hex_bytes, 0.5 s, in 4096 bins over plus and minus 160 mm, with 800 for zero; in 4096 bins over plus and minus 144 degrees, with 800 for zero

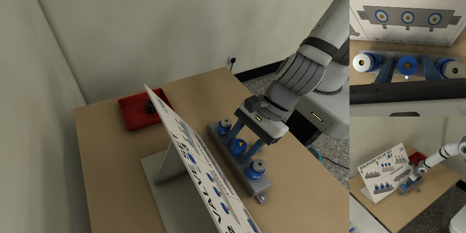R 169 455 276, -39 88 -25, -54 0 84, 52. Base. Camera 514, 1 76 65, 100 -1 0

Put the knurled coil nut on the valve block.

80D7FF6878017F5801866800800800
